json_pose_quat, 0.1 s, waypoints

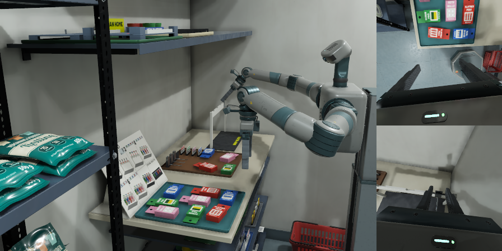R 717 -747 267, 65 -5 -76, -8 -100 0, 41. L 443 459 268, 0 0 -100, 0 -100 0, 128. Base. Camera 333 1854 788, 23 -94 -26, -97 -24 -2
{"right": {"position": [0.717, -0.747, 0.267], "rotation": [0.011, 0.938, -0.037, 0.345], "gripper": 0.041}, "left": {"position": [0.443, 0.459, 0.268], "rotation": [0.000, -1.000, -0.001, 0.001], "gripper": 0.128}, "base": [0.000, 0.000, 0.000]}

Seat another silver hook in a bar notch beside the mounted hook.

{"right": {"position": [0.714, -0.742, 0.284], "rotation": [0.013, 0.939, -0.036, 0.342]}}
